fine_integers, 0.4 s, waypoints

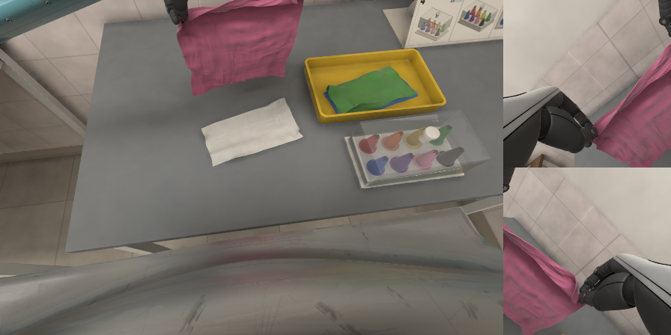R 547 -161 285, 23 3 -97, 97 12 23, 0, tips 16 54 122, 21 66 124, 4 60 124. L 525 46 285, 23 2 -97, -97 -10 -23, 0, tips 19 -48 121, 16 -60 126, 4 -42 121. Base. Head -9 66. Camera 118 -9 546, 40 -6 -91, -15 -99 0
54723,-16145,28472,19749,22290,2666,0,1646,5368,12203,2063,6650,12436,373,6040,12415,52537,4646,28465,-21967,19862,-2332,0,1850,-4823,12107,1591,-6022,12569,397,-4182,12123,0,0,0,-1497,11493

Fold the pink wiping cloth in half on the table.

53087,-18127,28932,19879,22044,2730,0,1891,7699,10881,2013,5208,11965,428,5297,12116,50838,2832,28976,-22030,19734,-2380,0,1883,-6937,10898,2001,-3695,11578,472,-3939,11917,0,0,0,-1507,11489
